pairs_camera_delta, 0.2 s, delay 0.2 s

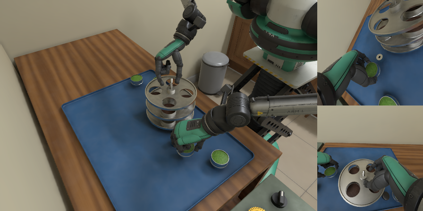R 36 -84 709, 10 96 26, -98 14 -13, 22, tips 15 21 124, 15 72 126, 7 43 73, -10 40 65, -21 39 57. L 82 123 634, 2 72 70, 97 15 -17, 30, tips 15 -16 124, 15 -78 125, 6 -44 66, -10 -40 59, -21 -40 53. Camera 1410, -1 -72 -69

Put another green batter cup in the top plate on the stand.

R: position x=-17 y=-52 z=+71 rotation rx=+6.8 ry=-3.0 rz=-1.2 grip=+4 thumb thumb_x=+0 thumb_y=-5 thumb_z=+0 index index_x=+0 index_y=+5 index_z=+0 middle middle_x=+0 middle_y=+0 middle_z=+0 ring ring_x=+0 ring_y=+0 ring_z=+1 little little_x=+0 little_y=+0 little_z=+2 | L: position x=-19 y=-92 z=-33 rotation rx=+0.0 ry=+0.0 rz=+0.0 grip=-14 thumb thumb_x=+1 thumb_y=-18 thumb_z=-3 index index_x=+2 index_y=+18 index_z=-3 middle middle_x=+0 middle_y=-1 middle_z=-3 ring ring_x=-1 ring_y=-1 ring_z=-2 little little_x=+0 little_y=-1 little_z=-2
